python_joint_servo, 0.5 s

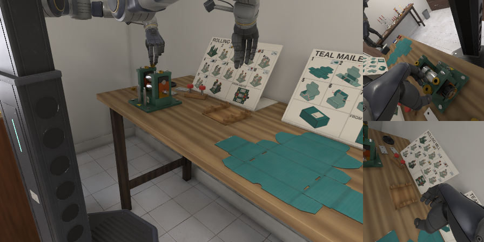R joints 106 99 -90 115 108 -50 -16, 375 -373 247, 0 0 -100, 94 35 0, 44, tips 15 17 124, 22 76 126, 4 76 126, -13 76 121, -27 78 109. L joints 31 85 -91 70 122 -85 -87, 470 90 184, 0 1 -100, 57 82 0, 29, tips 15 -25 124, 24 -69 125, 6 -69 125, -10 -41 59, -22 -41 53. Torso joints 590. Base. Camera -405 -717 411, 74 54 -41, 59 -81 0
right.servo_j([1.856, 1.727, -1.567, 2.005, 1.879, -0.877, -0.277])
right.gripper.move(0.044)
right.move_thumb(0.015, 0.017, 0.124)
right.move_index(0.022, 0.076, 0.126)
right.move_middle(0.004, 0.076, 0.126)
right.move_ring(-0.013, 0.076, 0.121)
right.move_little(-0.027, 0.078, 0.109)
left.servo_j([0.538, 1.483, -1.587, 1.228, 2.135, -1.486, -1.525])
left.gripper.move(0.029)
left.move_thumb(0.015, -0.025, 0.124)
left.move_index(0.024, -0.069, 0.125)
left.move_middle(0.006, -0.069, 0.125)
left.move_ring(-0.010, -0.041, 0.059)
left.move_little(-0.022, -0.041, 0.053)
torso.move(0.590)
base.move(0.000, 0.000, 0.000)

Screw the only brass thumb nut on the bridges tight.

right.servo_j([1.853, 1.726, -1.571, 2.003, 1.875, -0.874, -0.277])
right.move_index(0.021, 0.077, 0.126)
left.servo_j([0.813, 1.638, -1.771, 1.706, 1.893, -0.766, -0.471])
left.gripper.move(0.030)
left.move_thumb(0.016, -0.024, 0.124)
left.move_index(0.024, -0.070, 0.125)
left.move_ring(-0.010, -0.040, 0.065)
left.move_little(-0.022, -0.040, 0.057)
